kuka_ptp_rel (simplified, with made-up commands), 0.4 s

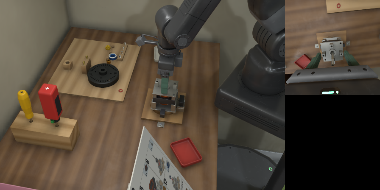R joints -51 32 118 0 31 26, 313 211 922, 0 0 -100, 43 -90 0, 77. Torso joints 508. Camera -86 896 1633, 42 -58 -70, -81 -59 1

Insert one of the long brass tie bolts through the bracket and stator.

PTP_REL {A1 3.02, A2 -7.87, A3 -6.56, A4 -0.05, A5 14.38, A6 -2.99}
GRIP(37.3)
